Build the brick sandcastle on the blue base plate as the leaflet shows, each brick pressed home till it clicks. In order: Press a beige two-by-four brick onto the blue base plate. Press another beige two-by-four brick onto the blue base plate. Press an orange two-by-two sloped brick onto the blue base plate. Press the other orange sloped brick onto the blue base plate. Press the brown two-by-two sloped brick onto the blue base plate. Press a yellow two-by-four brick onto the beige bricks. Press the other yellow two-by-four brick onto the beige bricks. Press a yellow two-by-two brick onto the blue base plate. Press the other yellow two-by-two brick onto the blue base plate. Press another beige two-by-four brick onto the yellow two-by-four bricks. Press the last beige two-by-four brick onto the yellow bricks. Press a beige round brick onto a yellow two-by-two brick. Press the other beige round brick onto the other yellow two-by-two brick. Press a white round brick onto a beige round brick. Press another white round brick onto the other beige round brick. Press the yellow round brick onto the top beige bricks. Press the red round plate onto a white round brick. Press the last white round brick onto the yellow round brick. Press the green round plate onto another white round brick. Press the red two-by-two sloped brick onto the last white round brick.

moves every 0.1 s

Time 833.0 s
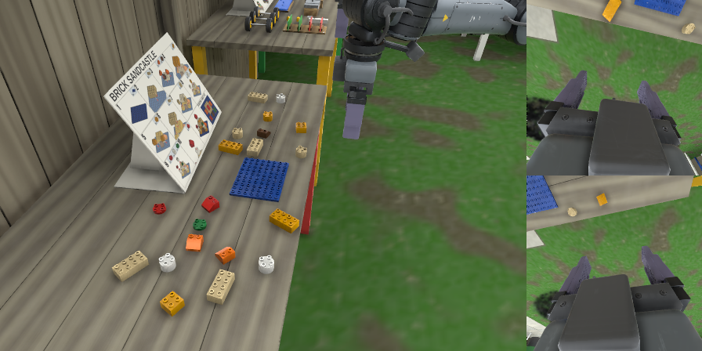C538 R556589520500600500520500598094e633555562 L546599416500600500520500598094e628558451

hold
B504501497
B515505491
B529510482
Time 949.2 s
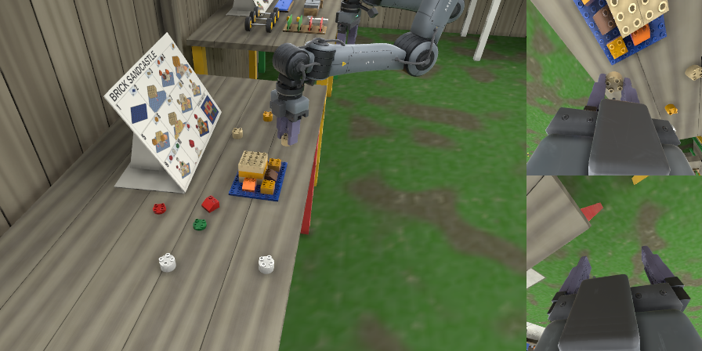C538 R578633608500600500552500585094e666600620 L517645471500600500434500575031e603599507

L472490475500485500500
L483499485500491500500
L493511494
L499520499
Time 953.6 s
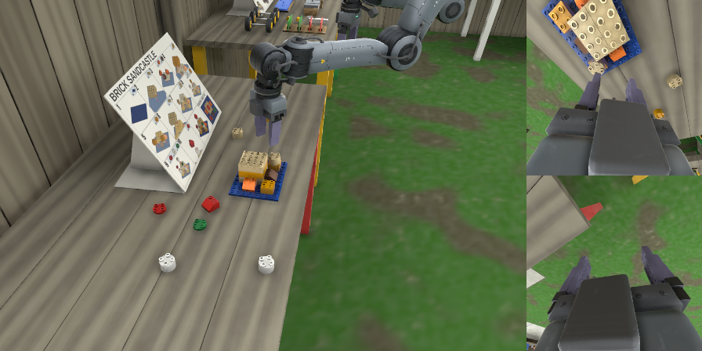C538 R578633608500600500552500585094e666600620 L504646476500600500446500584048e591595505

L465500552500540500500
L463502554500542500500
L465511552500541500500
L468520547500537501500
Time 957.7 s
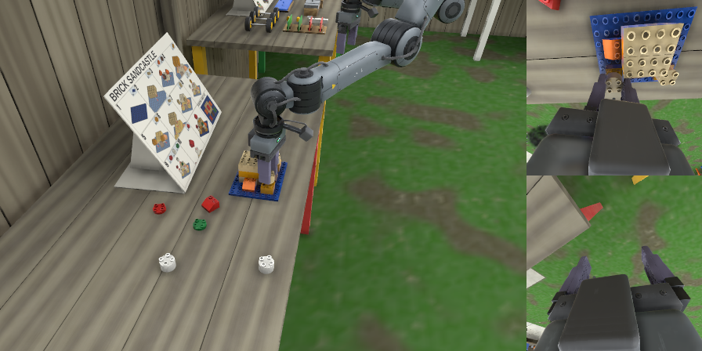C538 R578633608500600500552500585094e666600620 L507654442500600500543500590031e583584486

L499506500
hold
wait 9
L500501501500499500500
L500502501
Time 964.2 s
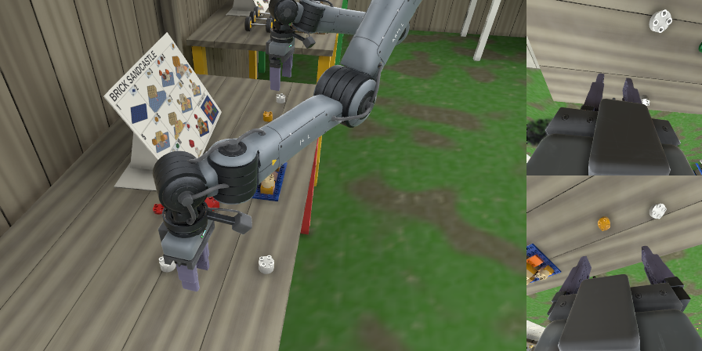C538 R517633535500600500537500593094e601600562 L474645360500600500526500597037e542585418

L488511513
L478517524
L470521533
L466519537
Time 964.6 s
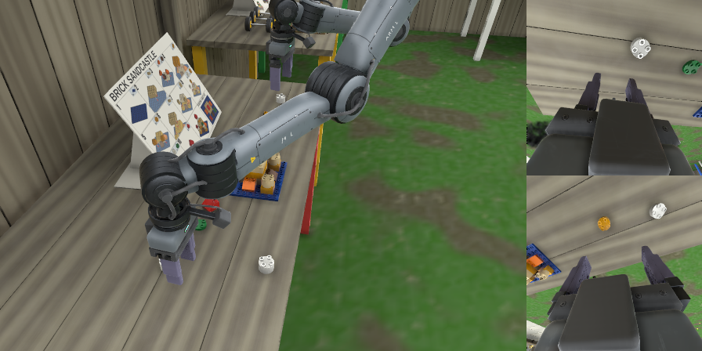C538 R517633535500600500537500593094e601600562 L463653372500600500526500597048e538584420

L468514536
L476510526
L485507516
L493504507
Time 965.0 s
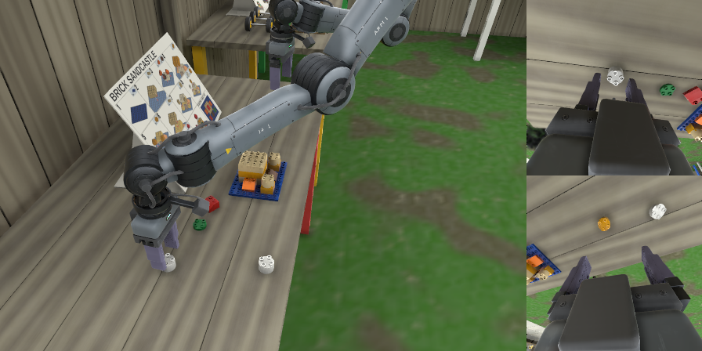C538 R517633535500600500537500593094e601600562 L454657382500600500526500597048e532581423

L499502502
hold
hold
hold
L500503500
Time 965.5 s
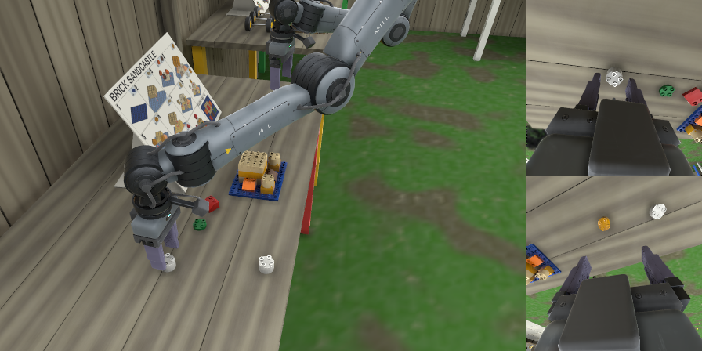C538 R517633535500600500537500593094e601600562 L454657382500600500526500597048e531581423

L501507500
L501511500
L500513500500500500460
L500510500500500500460
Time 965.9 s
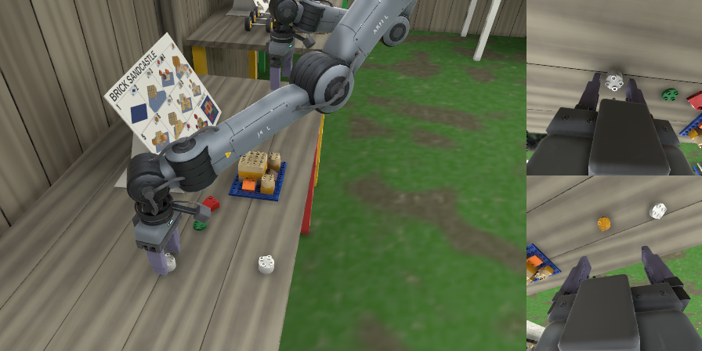C538 R517633535500600500537500593094e601600562 L454662382500600500526500597048e530580422

L500505500500500500460
L500503500
hold
L500500500500500500463
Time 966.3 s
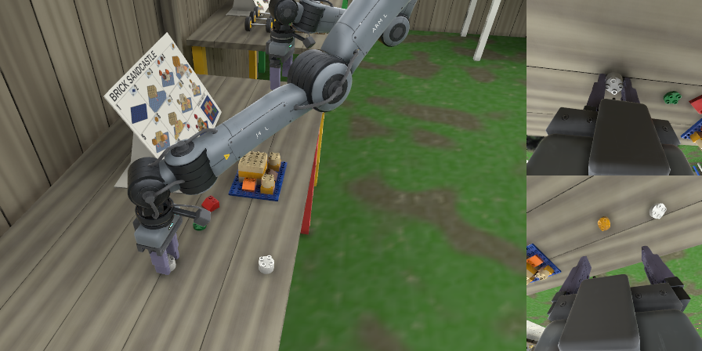C538 R517633535500600500537500593094e601600562 L454663382500600500526500597031e530579422

hold
hold
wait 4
L500493500
L500484500
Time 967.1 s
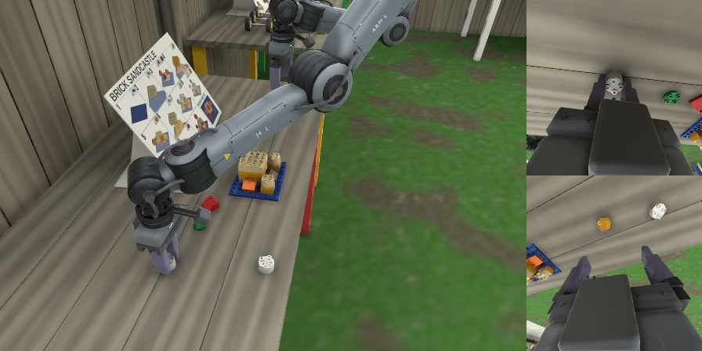C538 R517633535500600500537500593094e601600562 L454662382500600500526500597031e530580422

L500475500
L500469500
L500472500500500500500
L500481500
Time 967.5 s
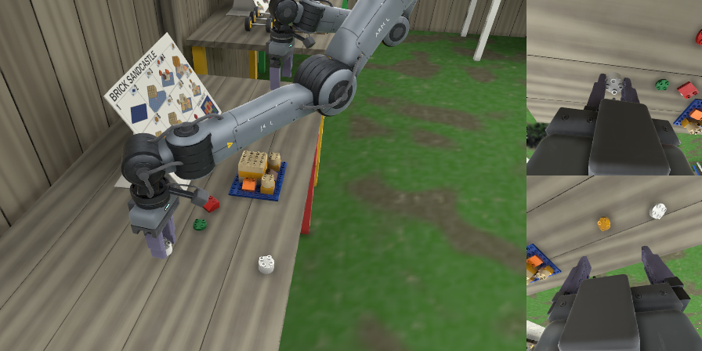C538 R517633535500600500537500593094e601599562 L454650382500600500526500597031e533583424

L500490500
hold
hold
hold
B498498500
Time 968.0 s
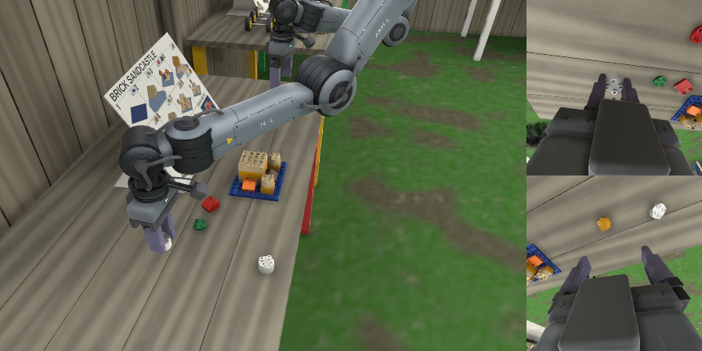C538 R517633535500600500537500593094e601600562 L454648382500600500526500597031e533583425

B494491500
B488482500
B482472500
B477464500
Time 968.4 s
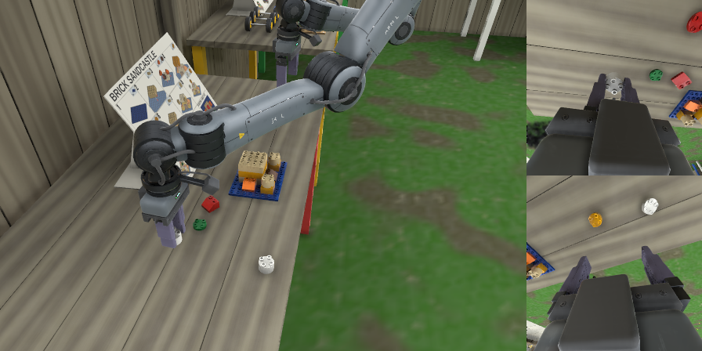C538 R524633540500600500537500593094e608599567 L461647387500600500526500597031e540583430

B472458501
B468453501
B466449500
B465447500
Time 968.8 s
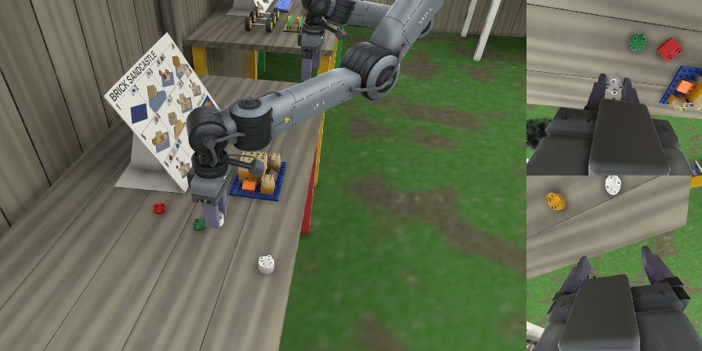C538 R544633554500600500537500593094e628599581 L482647401500600500526500597031e561583444

B465447500
B466448501
B467451501
B470456500
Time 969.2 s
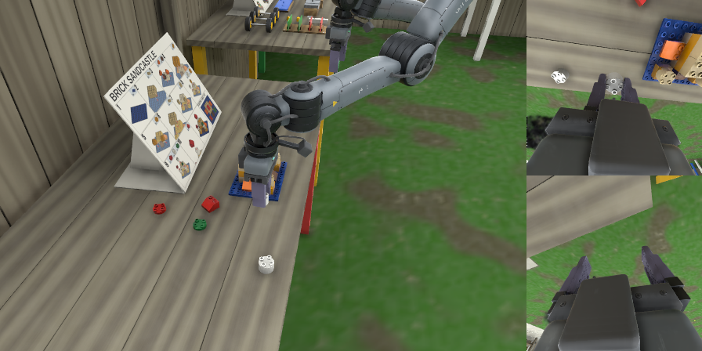C538 R565633568500600500537500593094e651599597 L503648415500600500526500597031e584583459

B475462500
B480470500
B485478500
B491487500
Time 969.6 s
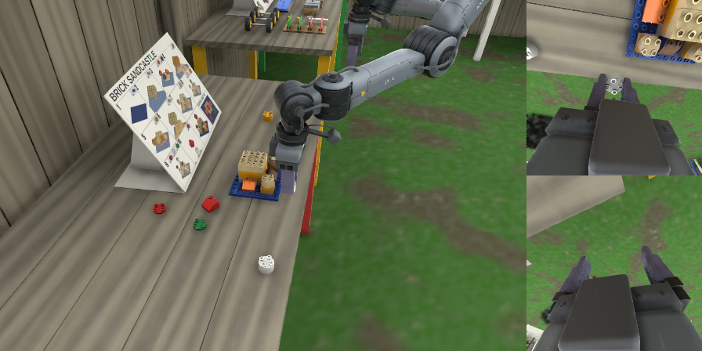C538 R582633580500600500537500593094e665600607 L520648427500600500526500597031e598583469

hold
hold
hold
hold
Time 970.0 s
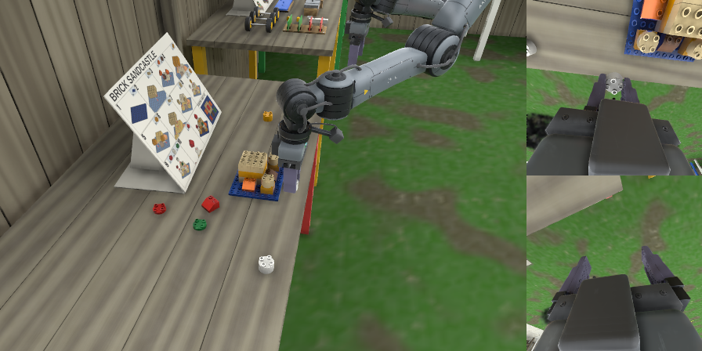C538 R582633580500600500537500593094e666599608 L520647427500600500526500597031e599583470

hold
hold
hold
hold
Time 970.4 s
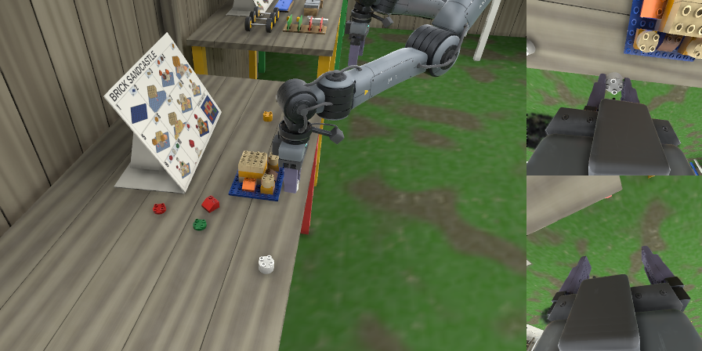C538 R582633580500600500537500593094e666600608 L520648427500600500526500597031e599583470

hold
L498493509500496500500
L494487521500491500500
L490491538500484500500
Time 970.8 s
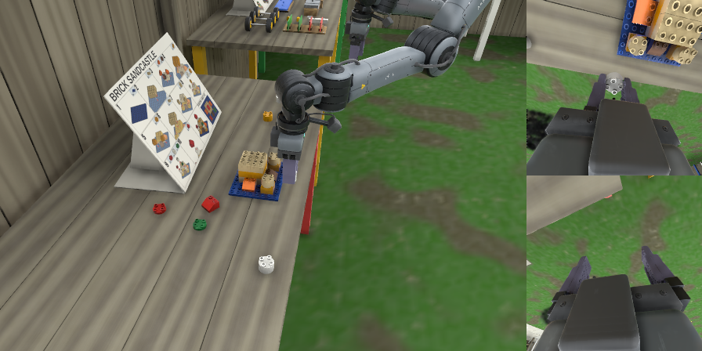C538 R582633580500600500537500593094e666600608 L519644433500600500516500599031e599585473

L486497552500477500500
L485500561500473500500
L484500561500473500500
L487502548501479500500
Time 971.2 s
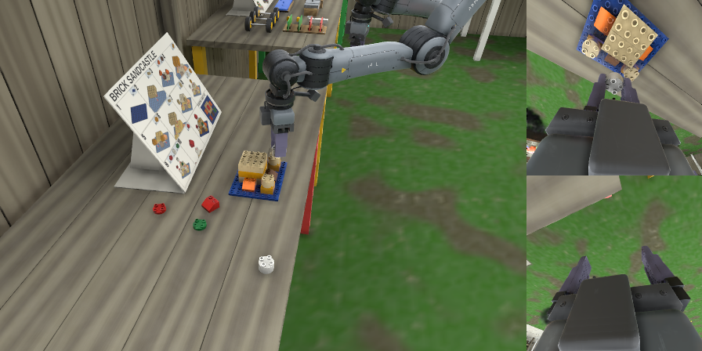C538 R582633580500600500537500593094e666600608 L512644460500600500477500597031e599588485

L491506532501486500500
L496513516500492500500
L499517505
L501513501
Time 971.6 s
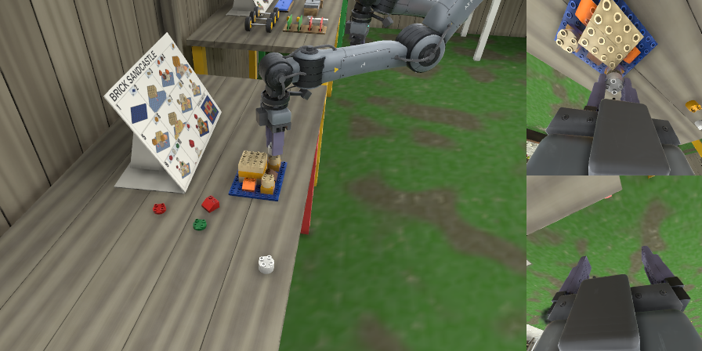C538 R582633580500600500537500593094e666600608 L511650466500600500467500594031e598588488

L500505500
hold
hold
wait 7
L500501500
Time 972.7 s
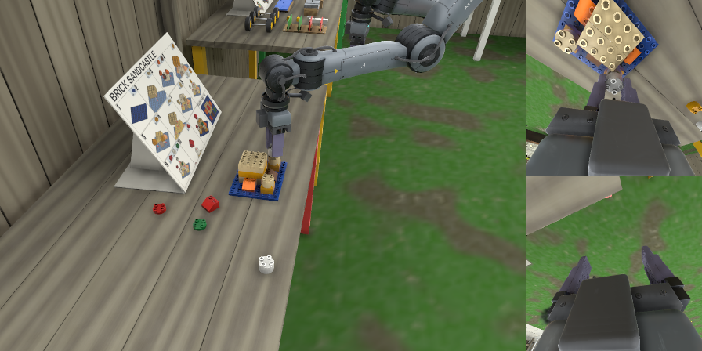C538 R582633580500600500537500593094e666600608 L511650466500600500467500594031e598588488

L501502500
L501502500
L501503500
L500505501
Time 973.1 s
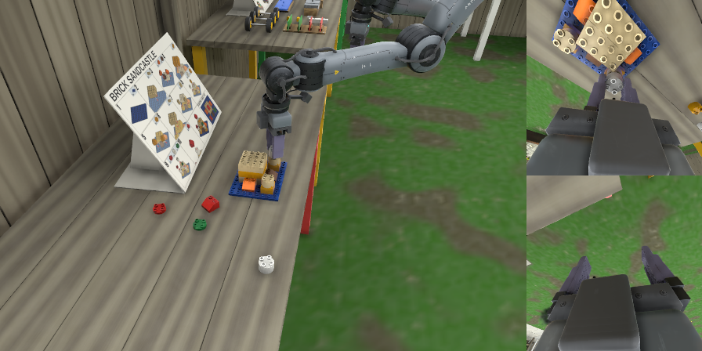C538 R582633580500600500537500593094e666600608 L511651466500600500467500594031e599589488

L501507501
L501508501
L502509501
hold
hold
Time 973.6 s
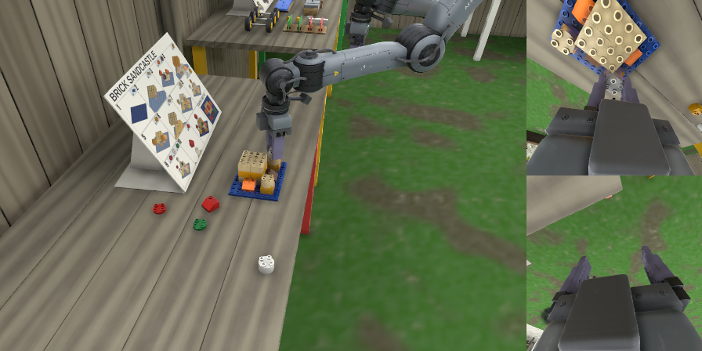C538 R582633580500600500537500593094e666599608 L511652466500600500467500594031e599589488

hold
L501504501500500500510
L500501501500500500506
L500500501
hold
L500500500
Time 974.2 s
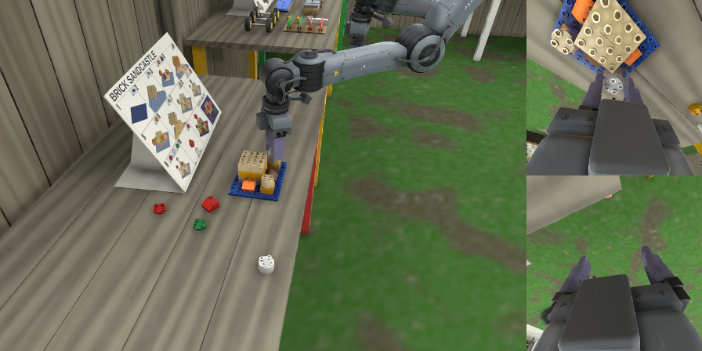C538 R582633580500600500537500593094e666600608 L511652466500600500467500594037e598589488

hold
hold
hold
L500490500
L500482502500500500511
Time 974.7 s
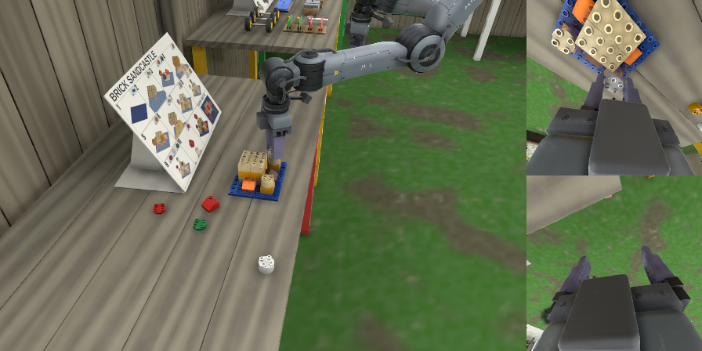C538 R582633580500600500537500593094e666600608 L511651466500600500467500594037e599589488

L501484512
L502491524
L503496539500501499500
L503499551
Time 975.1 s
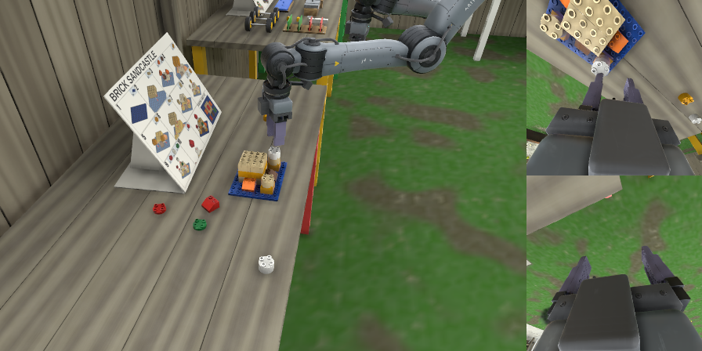C538 R582633580500600500537500593094e666600608 L512646476500600500468500595047e601591492

L503500557
L504501558
L504501558
L504500558
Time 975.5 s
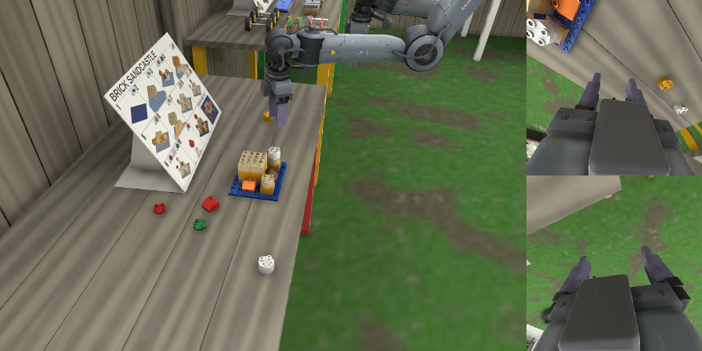C538 R582633580500600500537500593094e666599608 L514646502500600500468500595048e604593500

L503499559
L503500559
L504500558500501500500
L504500559
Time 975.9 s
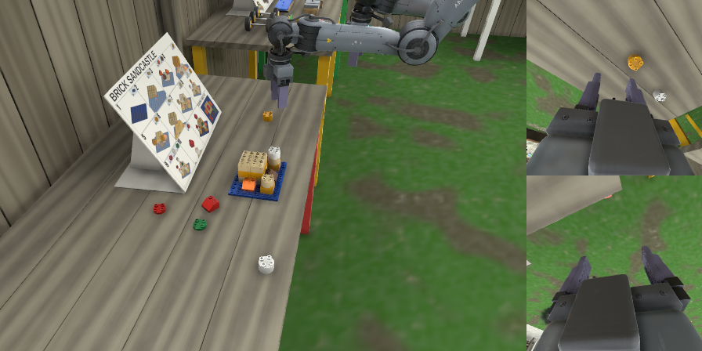C538 R582633580500600500537500593094e666599608 L515646525500600500468500595048e603592509

L504500558
L503501558
L503511556
L503521551
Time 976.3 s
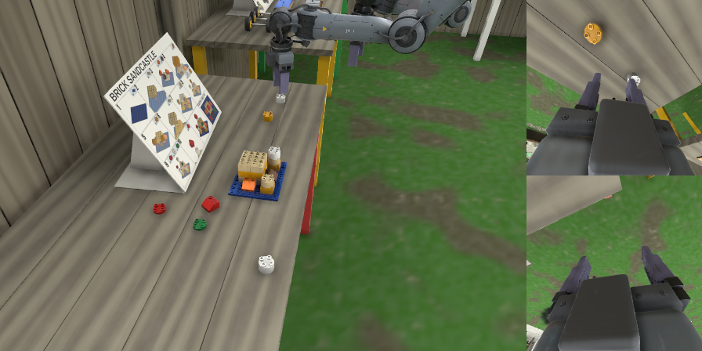C538 R582633580500600500537500593094e666599608 L517647551500600499469501595048e600588520

L503525537
L502523522
L501515510
L500505503
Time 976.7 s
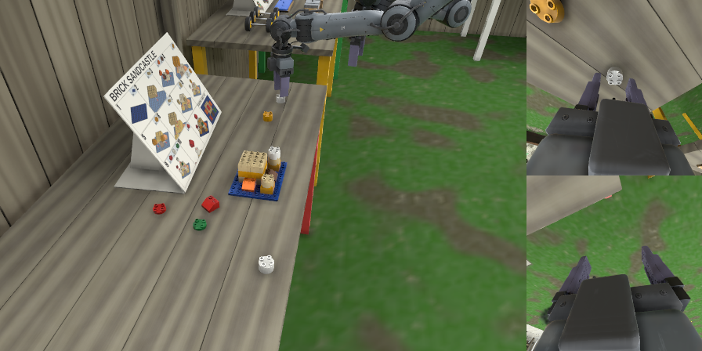C538 R582633580500600500537500593094e666600608 L518657565501600499469501595048e597583528

L500501500
hold
hold
L500503500501503500500
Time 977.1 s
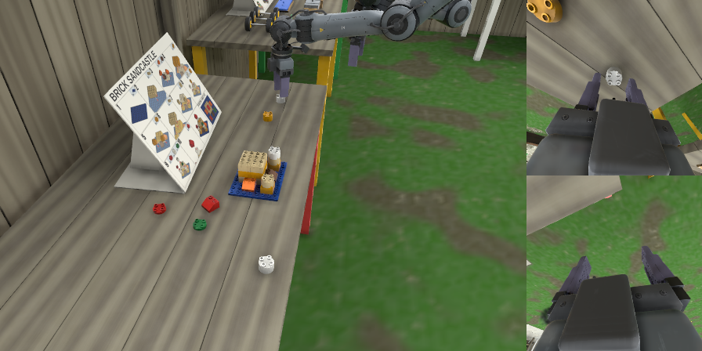C538 R582633580500600500537500593094e666600608 L518657566500600500469500595048e597583528

L500507500500505500500
L500511500500503500500
L500513500500501500460
L500510500500500500460
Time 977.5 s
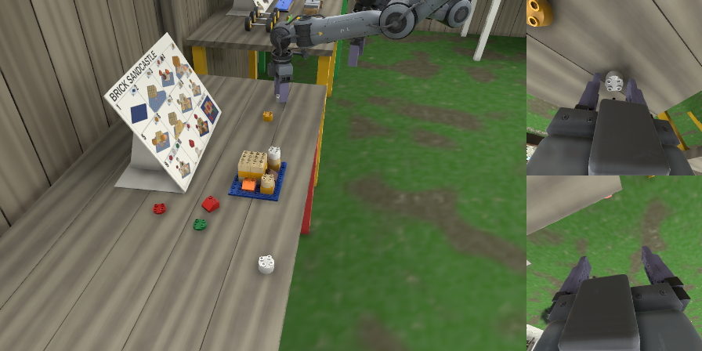C538 R582633580500600500537500593094e666600608 L518662566500600500473500596048e596582528

L499505500500500501460
L500502500
L500502500500500500465
hold
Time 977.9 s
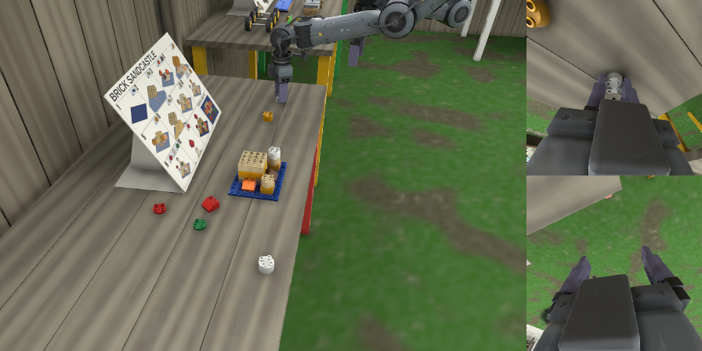C538 R582633580500600500537500593094e666599608 L518663566500600500473500596031e596582529

hold
hold
L501491496
L500479491500501500500
L498465478500504500500
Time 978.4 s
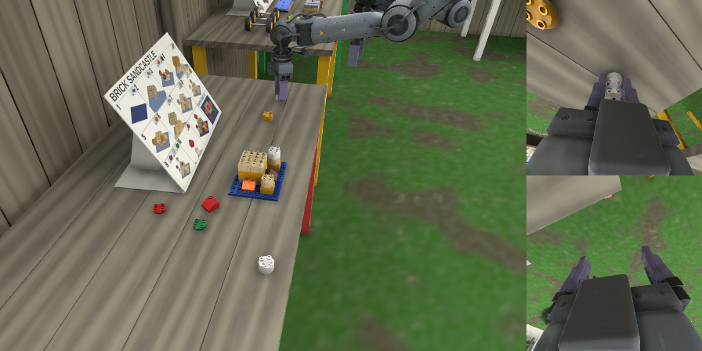C538 R582633580500600500537500593094e666600608 L518660565500600500473500596031e598584527

L497458463500506499500
L496467450500508499500
L495480442500510500500
L495491439500510500500
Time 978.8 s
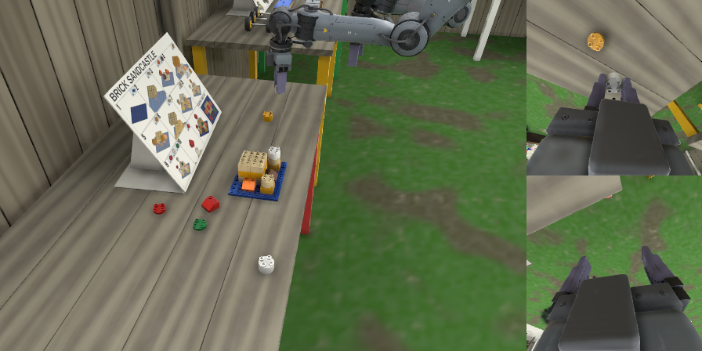C538 R582633580500600500537500593094e666600608 L516645547500600500484499599031e602590515

L495498439499510499500
L494500440499510499500
L494500440500510500500
L494500440500510501500
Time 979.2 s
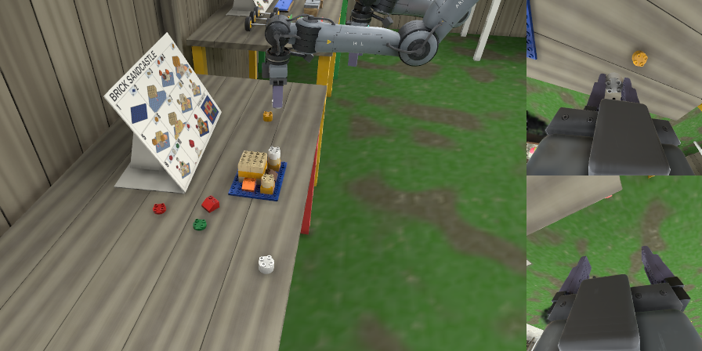C538 R582633580500600500537500593094e666600608 L513644517500600500501500600031e603592505

L495501440499510500500
L495500440499510500500
L494499440500510500500
L494500440500509500500
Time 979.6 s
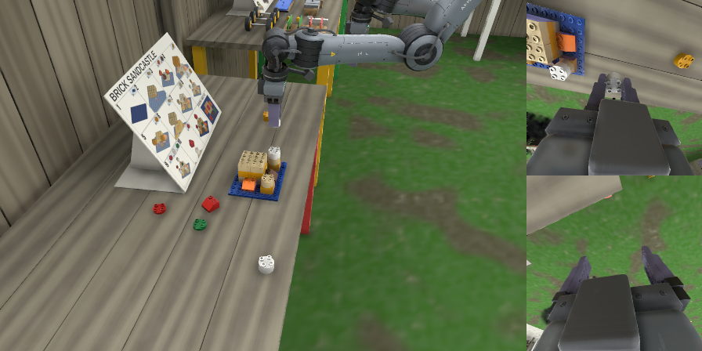C538 R582633580500600500537500593094e666600608 L511644490500600500517500599031e601591497

L495500440500509500500
L495500440500510500500
L494500440499510500500
L494499441499510500500
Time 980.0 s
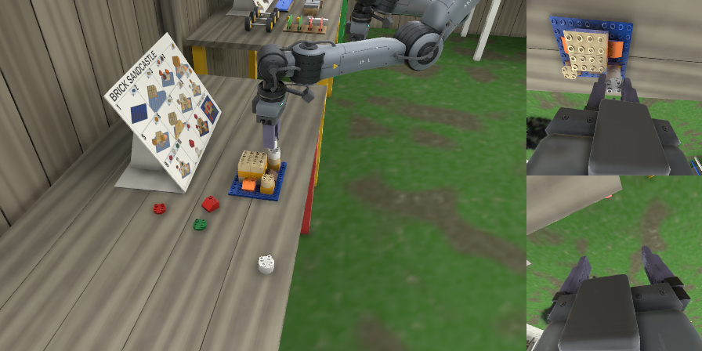C538 R582633580500600500537500593094e666600608 L508644463501600500532500595031e595586485

L495500445500509501500
L497502457500507501500
L498505471500505500500
L499513486
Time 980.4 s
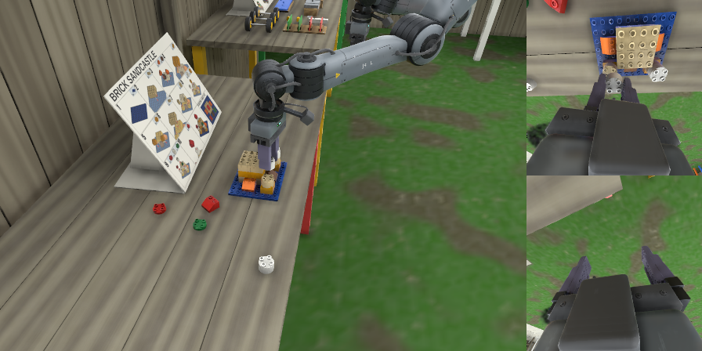C538 R582633580500600500537500593094e666600608 L506645443500600501542499591031e590578474

L499517496
L500513500
L500506500
hold
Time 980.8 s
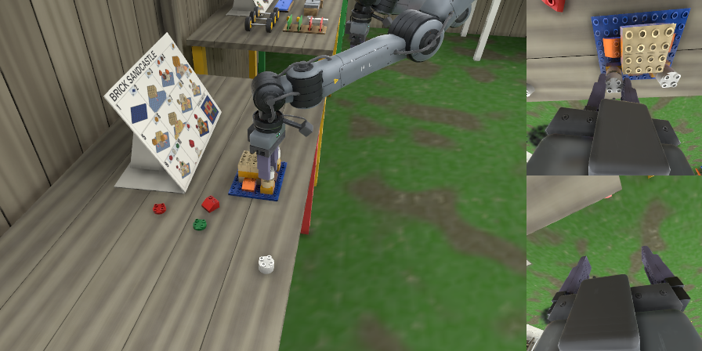C538 R582633580500600500537500593094e666600608 L506650442500600500543500590031e588576473

hold
hold
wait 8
L500502500
L500504500
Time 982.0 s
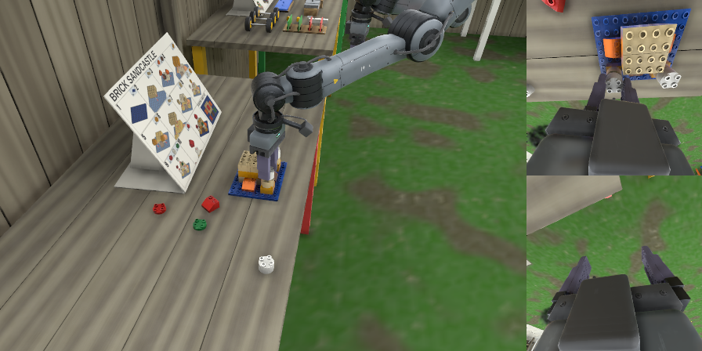C538 R582633580500600500537500593094e666600608 L506651442500600500543500590031e588576473

L500505500
L501506501
L502508501
L502510502
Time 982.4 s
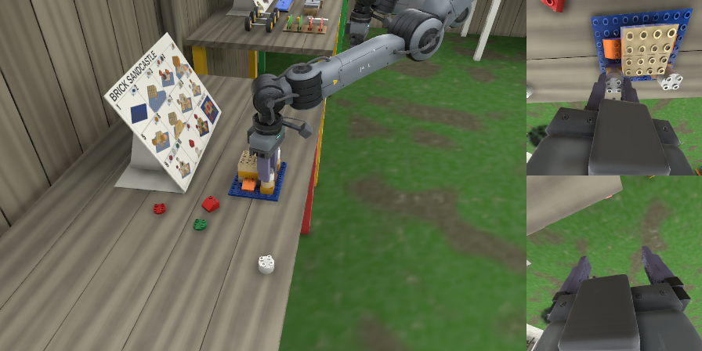C538 R582633580500600500537500593094e666599608 L506652442500600500543500590031e588575472

hold
hold
hold
L502504501500500500510
L501501501500500500506
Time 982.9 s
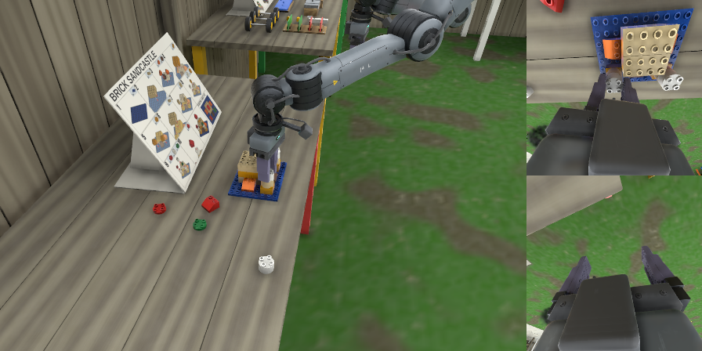C538 R582633580500600500537500593094e666600608 L506652442500600500543500590031e588575472

L500500501
L500500500
L500500500
hold
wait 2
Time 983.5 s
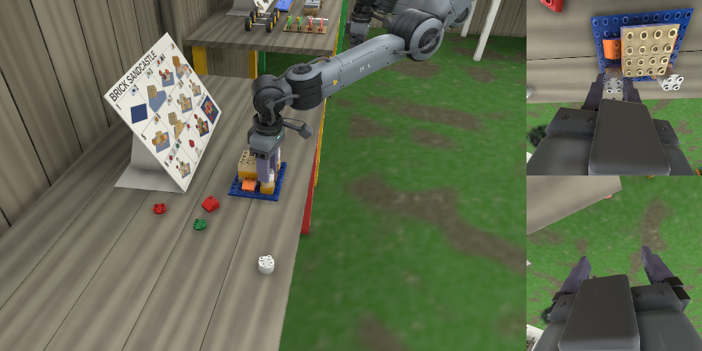C538 R582633580500600500537500593094e666600608 L506652442500600500543500590037e588575472

L500493500
L500484500
L500476500
L500472500
